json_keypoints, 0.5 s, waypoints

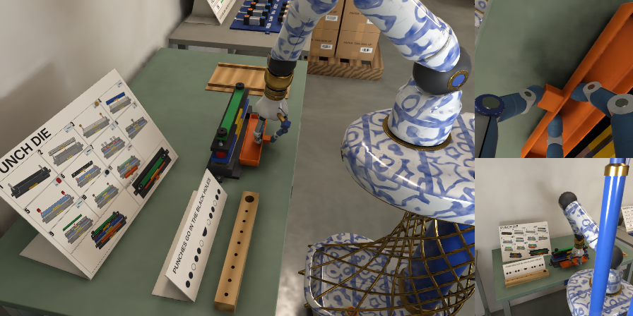R 439 -63 857, 11 -1 -99, 99 2 11, 33, tips 0 -21 148, 23 14 147, -22 15 148. Base. Camera 354 795 1530, 15 -73 -66, -98 -20 0
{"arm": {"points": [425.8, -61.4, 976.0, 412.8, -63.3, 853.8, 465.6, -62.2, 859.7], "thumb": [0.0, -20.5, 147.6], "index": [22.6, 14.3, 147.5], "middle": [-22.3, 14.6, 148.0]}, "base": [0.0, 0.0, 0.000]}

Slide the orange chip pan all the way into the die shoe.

{"arm": {"points": [435.0, -62.4, 974.4, 429.2, -64.0, 853.0, 467.3, -63.6, 857.2], "thumb": [0.0, 3.4, 135.2], "index": [11.7, -3.9, 140.0], "middle": [-12.5, -2.9, 141.5]}, "base": [-0.2, 0.1, 0.000]}
